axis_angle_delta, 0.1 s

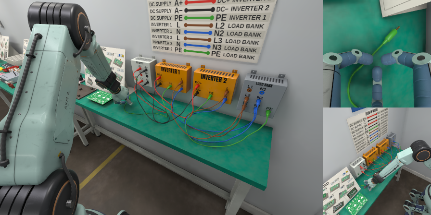R 519 355 20, 50 17 -85, 69 -67 27, 17, tips 0 -16 133, 14 8 132, -14 9 133. Camera -2 -275 519, 66 47 -58, 55 -84 -6

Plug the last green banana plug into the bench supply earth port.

position: 1.5 1.2 1.1; rotation: 0.40 -0.76 0.51 4.9; gripper: 1.6; thumb: 0.0 0.0 0.0; index: 0.0 0.0 0.0; middle: 0.1 -0.1 0.0
